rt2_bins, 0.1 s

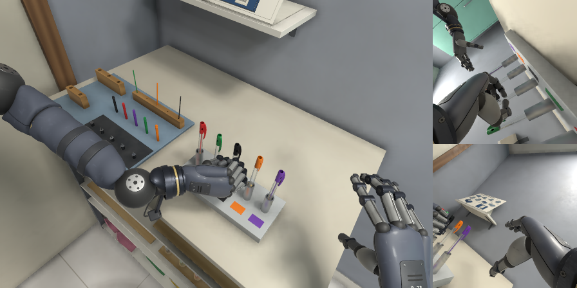R 541 -253 180, 67 60 -43, 32 29 90, 96, tips 15 -12 123, 21 106 124, 4 106 125, -13 107 122, -28 104 102. L 552 -19 108, 99 6 -10, -7 100 -1, 0, tips 17 -35 107, 19 -55 109, 7 -43 74, -10 -40 66, -21 -39 60. Base. Camera 214 -182 553, 58 38 -72, 61 -79 8

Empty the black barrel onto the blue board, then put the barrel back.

0 128 128 128 128 128 128 0 128 128 128 128 128 128 128 128 128 128 128 128 128 128 128 128 128 128 128 128 128 254 128 126 127 128 130 127 128 128 126 128 128 127 128 127 126 128 128 128
